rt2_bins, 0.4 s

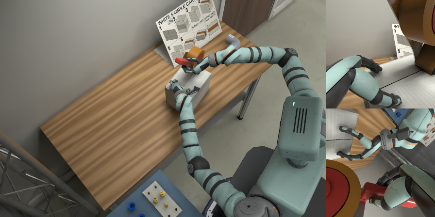R 603 -213 353, 96 -9 -27, 0 95 -30, 18, tips 12 22 104, 18 51 104, 5 56 106. L 609 -190 184, 2 -68 -74, -99 7 -9, 66, tips 19 -2 105, 18 -80 105, 7 -82 105. Base. Camera 173 512 1419, 31 -38 -87, -81 -58 -4

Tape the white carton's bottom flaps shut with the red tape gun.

0 129 128 128 128 128 128 246 128 128 128 128 128 128 128 128 128 120 119 161 137 102 130 4 128 133 128 128 123 128 128 123 128 128 128 128
